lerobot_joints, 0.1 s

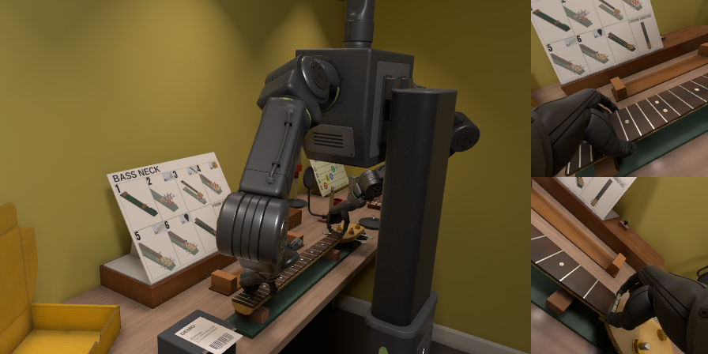R joints -60 48 1 123 -4 -26 50, 216 -318 22, 0 4 -100, 100 5 0, 18, tips 13 18 104, 12 60 105, 5 37 53, -8 36 47, -18 36 43. L joints -27 52 -52 121 -41 -37 109, 197 127 5, 2 -44 -90, -100 -5 0, 34, tips 12 -8 105, 12 -71 105, 5 -38 53, -8 -36 47, -18 -35 43. Torso joints 902. Base. Camera -350 892 525, 56 -79 -24, -81 -59 3
{"right_j1.pos": -60.0, "right_j2.pos": 48.2, "right_j3.pos": 1.2, "right_j4.pos": 123.1, "right_j5.pos": -3.9, "right_j6.pos": -25.8, "right_j7.pos": 50.4, "right_grip.pos": 22, "right_thumb_x.pos": 12.9, "right_thumb_y.pos": 18.4, "right_thumb_z.pos": 104.2, "right_index_x.pos": 12.4, "right_index_y.pos": 60.4, "right_index_z.pos": 105.0, "right_middle_x.pos": 5.5, "right_middle_y.pos": 37.4, "right_middle_z.pos": 53.1, "right_ring_x.pos": -8.1, "right_ring_y.pos": 35.9, "right_ring_z.pos": 47.0, "right_little_x.pos": -18.4, "right_little_y.pos": 35.6, "right_little_z.pos": 42.7, "left_j1.pos": -26.9, "left_j2.pos": 52.0, "left_j3.pos": -52.3, "left_j4.pos": 121.0, "left_j5.pos": -41.5, "left_j6.pos": -36.6, "left_j7.pos": 108.5, "left_grip.pos": 42, "left_thumb_x.pos": 12.4, "left_thumb_y.pos": -7.7, "left_thumb_z.pos": 104.5, "left_index_x.pos": 12.4, "left_index_y.pos": -70.7, "left_index_z.pos": 105.5, "left_middle_x.pos": 5.5, "left_middle_y.pos": -37.9, "left_middle_z.pos": 52.6, "left_ring_x.pos": -8.2, "left_ring_y.pos": -35.7, "left_ring_z.pos": 47.3, "left_little_x.pos": -18.4, "left_little_y.pos": -34.8, "left_little_z.pos": 42.8, "t1.pos": 902.5, "forward.pos": 0.0, "left.pos": 0.0, "turn_left.pos": 0.0}

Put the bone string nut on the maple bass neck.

{"right_j1.pos": -59.4, "right_j2.pos": 48.1, "right_j3.pos": 0.8, "right_j4.pos": 122.4, "right_j5.pos": -3.9, "right_j6.pos": -25.4, "right_j7.pos": 50.3, "right_grip.pos": 4, "right_thumb_x.pos": 14.8, "right_thumb_y.pos": 39.1, "right_thumb_z.pos": 98.3, "right_index_x.pos": 15.4, "right_index_y.pos": 39.4, "right_index_z.pos": 99.0, "right_middle_x.pos": 5.5, "right_middle_y.pos": 37.5, "right_middle_z.pos": 53.1, "right_ring_x.pos": -8.2, "right_ring_y.pos": 35.1, "right_ring_z.pos": 47.6, "right_little_x.pos": -18.1, "right_little_y.pos": 35.6, "right_little_z.pos": 42.6, "left_j1.pos": -26.9, "left_j2.pos": 52.1, "left_j3.pos": -52.3, "left_j4.pos": 121.2, "left_j5.pos": -41.3, "left_j6.pos": -36.7, "left_j7.pos": 108.4, "left_grip.pos": 24, "left_thumb_x.pos": 13.9, "left_thumb_y.pos": -21.8, "left_thumb_z.pos": 103.5, "left_index_x.pos": 14.1, "left_index_y.pos": -55.7, "left_index_z.pos": 104.3, "left_middle_x.pos": 5.5, "left_middle_y.pos": -38.0, "left_middle_z.pos": 52.5, "left_ring_x.pos": -8.2, "left_ring_y.pos": -35.8, "left_ring_z.pos": 47.3, "left_little_x.pos": -18.2, "left_little_y.pos": -34.9, "left_little_z.pos": 42.7, "t1.pos": 902.5, "forward.pos": 0.0, "left.pos": -0.1, "turn_left.pos": 0.0}
